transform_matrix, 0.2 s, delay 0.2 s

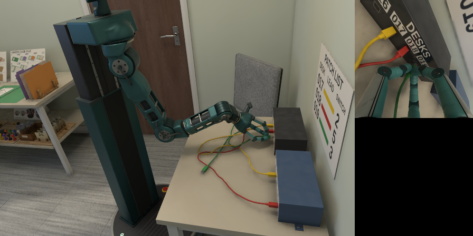R 526 312 48, 77 30 -56, 57 -73 39, 4, tips 0 -15 151, 2 1 146, -12 7 151. Base. Camera 868 -619 744, -58 64 -50, 79 60 -14
matrix: 0.290 0.568 0.770 0.526 0.616 -0.727 0.304 0.312 0.732 0.386 -0.561 0.048; gripper: 0.004; thumb: 0.000 -0.015 0.151; index: 0.002 0.001 0.146; middle: -0.012 0.007 0.151
base: 0.000 0.000 0.000

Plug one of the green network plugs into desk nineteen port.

matrix: 0.291 0.568 0.770 0.535 0.617 -0.727 0.303 0.315 0.731 0.387 -0.562 0.048; gripper: 0.000; thumb: 0.000 0.002 0.142; index: -0.004 -0.001 0.142; middle: 0.008 -0.005 0.137
